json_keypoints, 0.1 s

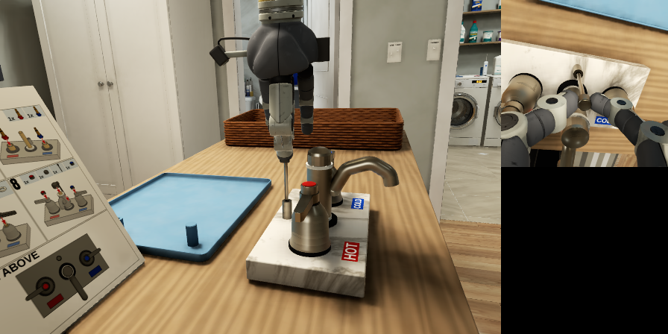R 512 37 998, 3 -11 -99, 26 -96 11, 9, tips 0 -18 175, 30 103 173, 0 14 178, -30 100 175. Base. Camera 327 537 1117, 43 -86 -28, -90 -43 -5
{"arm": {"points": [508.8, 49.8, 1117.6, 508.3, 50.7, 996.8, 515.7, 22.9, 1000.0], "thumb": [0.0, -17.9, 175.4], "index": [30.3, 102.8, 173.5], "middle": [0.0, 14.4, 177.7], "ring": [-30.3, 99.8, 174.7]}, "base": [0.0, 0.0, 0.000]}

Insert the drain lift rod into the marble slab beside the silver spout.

{"arm": {"points": [508.2, 49.2, 1115.9, 509.0, 45.9, 995.6, 514.1, 26.7, 997.8], "thumb": [0.0, -7.7, 171.4], "index": [30.3, 108.3, 169.7], "middle": [0.0, -2.0, 170.6], "ring": [-30.3, 99.7, 174.8]}, "base": [0.1, 0.0, 0.000]}
